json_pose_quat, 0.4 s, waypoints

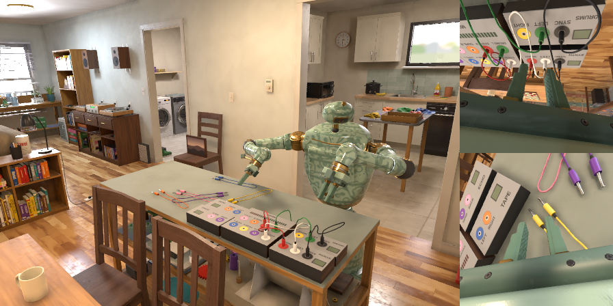R 580 -341 103, 69 -25 -68, -63 -68 -38, 27. L 705 205 210, 53 -19 -82, 35 94 1, 27. Base. Camera 1837 696 758, -72 -64 -28, -66 75 -3
{"right": {"position": [0.580, -0.341, 0.103], "rotation": [0.039, -0.825, 0.399, -0.398], "gripper": 0.027}, "left": {"position": [0.705, 0.205, 0.210], "rotation": [0.292, 0.172, 0.940, -0.047], "gripper": 0.027}, "base": [0.000, 0.000, 0.000]}

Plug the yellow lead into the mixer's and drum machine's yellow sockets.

{"right": {"position": [0.585, -0.354, 0.071], "rotation": [-0.037, -0.872, 0.193, -0.449]}, "left": {"position": [0.705, 0.205, 0.209]}}
